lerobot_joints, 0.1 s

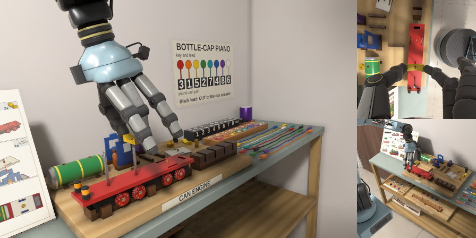R joints -65 57 -60 103 42 53 164, 672 205 171, 1 -26 -97, -99 -12 2, 39, tips 0 -35 176, 30 105 171, 0 27 178, -30 105 171. Torso joints 595. Camera 229 402 280, 80 -57 -19, -59 -81 -6
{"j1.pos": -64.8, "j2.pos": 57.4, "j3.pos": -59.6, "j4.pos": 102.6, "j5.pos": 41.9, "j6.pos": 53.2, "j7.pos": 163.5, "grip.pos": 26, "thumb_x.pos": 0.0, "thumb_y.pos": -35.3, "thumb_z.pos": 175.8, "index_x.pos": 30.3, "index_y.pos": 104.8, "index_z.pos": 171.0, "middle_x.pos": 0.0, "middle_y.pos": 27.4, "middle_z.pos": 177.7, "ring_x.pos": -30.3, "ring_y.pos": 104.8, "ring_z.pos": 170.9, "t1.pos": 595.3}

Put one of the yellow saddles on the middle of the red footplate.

{"j1.pos": -65.0, "j2.pos": 57.5, "j3.pos": -59.4, "j4.pos": 103.0, "j5.pos": 42.3, "j6.pos": 52.3, "j7.pos": 163.4, "grip.pos": 16, "thumb_x.pos": 0.0, "thumb_y.pos": -28.2, "thumb_z.pos": 174.5, "index_x.pos": 30.3, "index_y.pos": 97.1, "index_z.pos": 175.2, "middle_x.pos": 0.0, "middle_y.pos": 15.9, "middle_z.pos": 174.3, "ring_x.pos": -30.3, "ring_y.pos": 97.6, "ring_z.pos": 175.0, "t1.pos": 595.3}
